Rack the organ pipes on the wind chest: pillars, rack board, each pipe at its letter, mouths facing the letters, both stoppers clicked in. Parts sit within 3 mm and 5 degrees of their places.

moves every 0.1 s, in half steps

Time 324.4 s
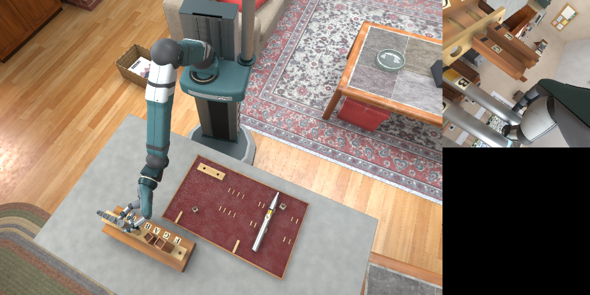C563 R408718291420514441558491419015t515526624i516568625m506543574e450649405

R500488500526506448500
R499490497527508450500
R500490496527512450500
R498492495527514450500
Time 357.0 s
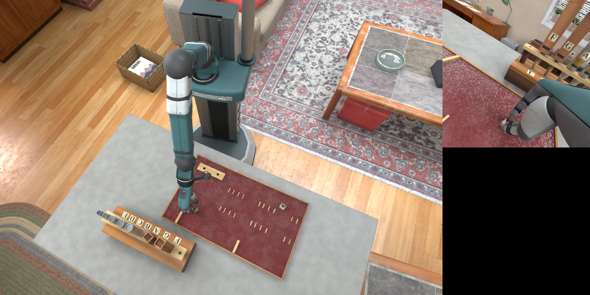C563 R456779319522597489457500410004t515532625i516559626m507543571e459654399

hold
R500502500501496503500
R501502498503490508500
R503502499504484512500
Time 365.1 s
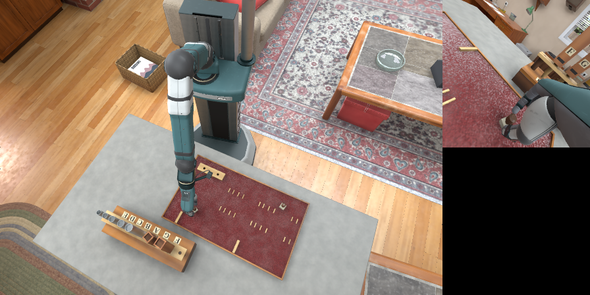C563 R456779319508600496478498403014t515526625i515568626m507543571e460654398

Rm500500502
Rm499500502
Rm499500502
R500494500
R500480500m500501502
R499466502m500501501
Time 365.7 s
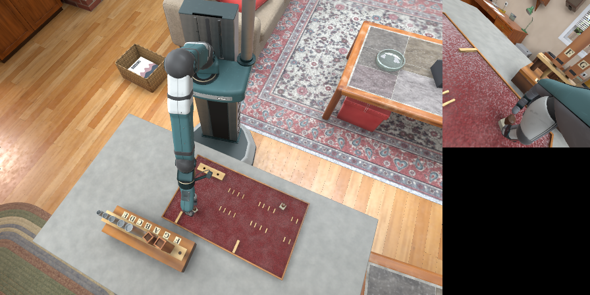C563 R456777319508600496478498403014t515526625i515568626m506543573e460653399

R499458502
R499460502
R500466500
R500478500
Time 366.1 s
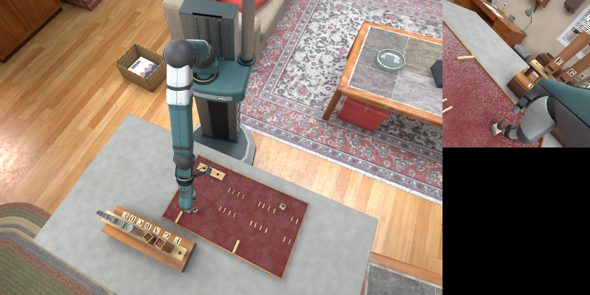C563 R456769319508600496478498403015t515526625i515568626m506543574e461648404

hold
hold
hold
R498498499500506496500
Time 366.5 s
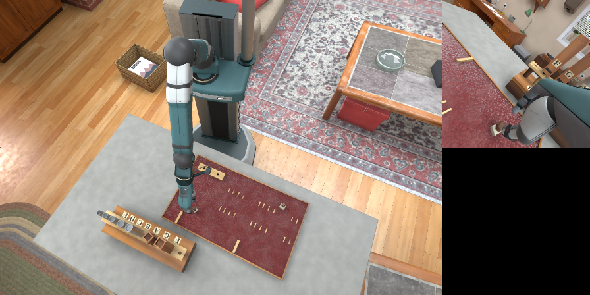C563 R456768319508600496478498403015t515526625i515568626m506543574e461647405

R498496499499512491500
R498498499500514489500
R498498499501512492500
hold
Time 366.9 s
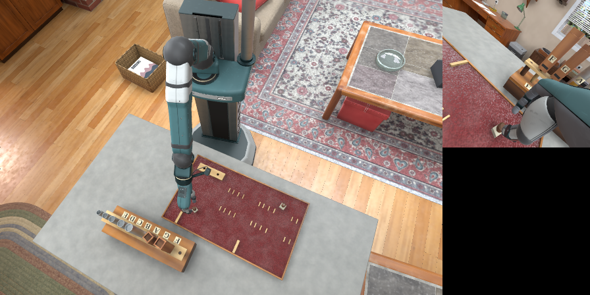C563 R456767319514599495470500405015t515526625i515568626m506543574e460647405

R500498500501502498500
R500500500
hold
R500502500t500502500i500498500
R500514500498502499500t500501500i500499500
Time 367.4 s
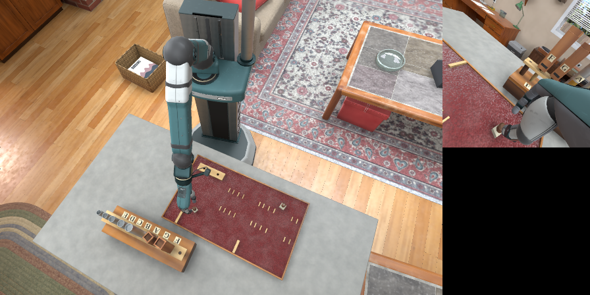C563 R456767319515599495468500405014t515526625i515567626m506543574e460647405

R499526502i500499500
R499530502
R500528500499502497500
R500526500
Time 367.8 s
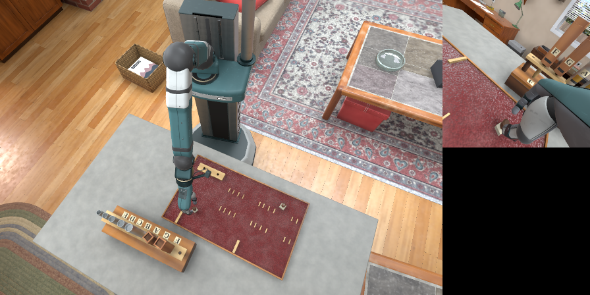C563 R456772319515599495467500405013t515527625i515567626m506543574e460650402

R500526500
R500524500500500500500
R499522502
hold
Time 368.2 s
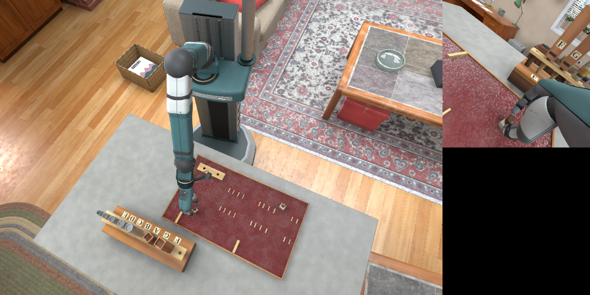C563 R456778319516599494467500406013t515527625i515567626m506543574e460653399

R500504500
hold
hold
Rt500505500i500494500
hold
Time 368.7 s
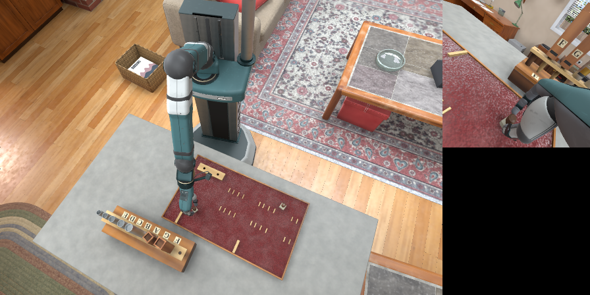C563 R456779319516599494467500406010t515529625i515564626m506543574e460654399

Rt499505500i500494500
Rt500505500i501494500
Rt500505500i501494500
Rt500503499i500496499
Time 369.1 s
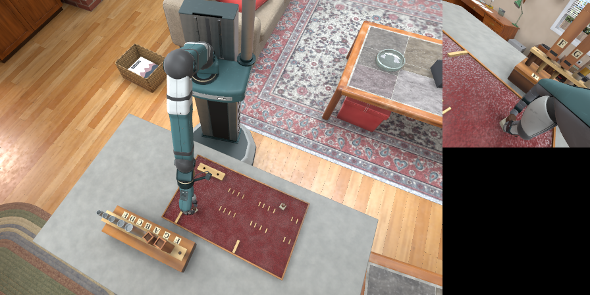C563 R456778319516599494467500406004t515533625i516560627m506544574e460654399

Rt500503498i500496498m500500498
Rm500500497
Ri500497499m500500497
Rm500500497
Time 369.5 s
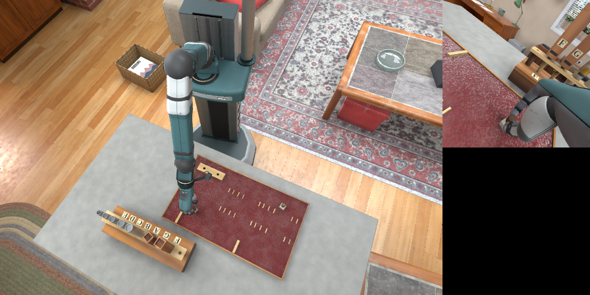C563 R456779319516599494467500406005t515532624i516559626m506544571e460654399

hold
hold
R500500500501496503500
R500500500502490507500
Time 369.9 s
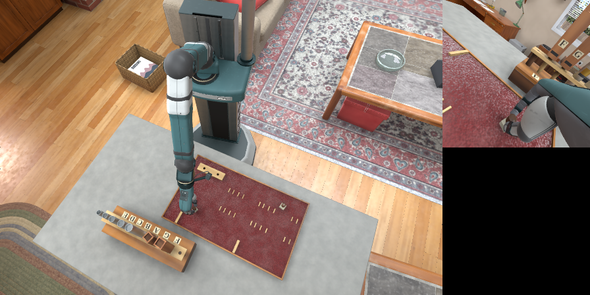C563 R456779319515599495468500405005t515532624i516560626m506544570e460654399

R501500498504484512500
R503500499505480515500
R503500499503478514500
R503500499501480513500
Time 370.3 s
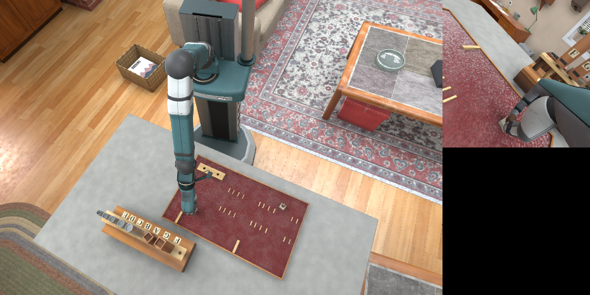C563 R456779319506600499481500402005t515532624i516559626m506544570e460654398

R503500499502484511500
R502500501502488507500
R502500501500494504500
hold
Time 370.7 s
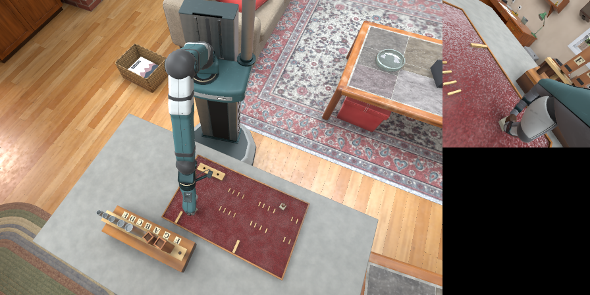C563 R456779319500600500490500401005t515532624i516559626m506544570e461654398

hold
R500486500t501506499i501495498m500500498
R498470499m500500497
R496452499t501507499i501494498
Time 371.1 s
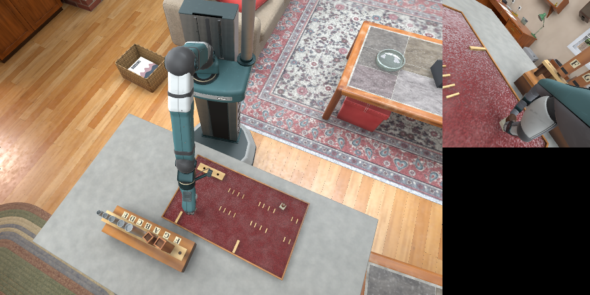C563 R456774319500600500490500401004t515533624i516559625m506544568e461652400

R493438495500502500500m500500498
R485422488501504498500m500500498
R478410479501506498500
R470404472501506498500
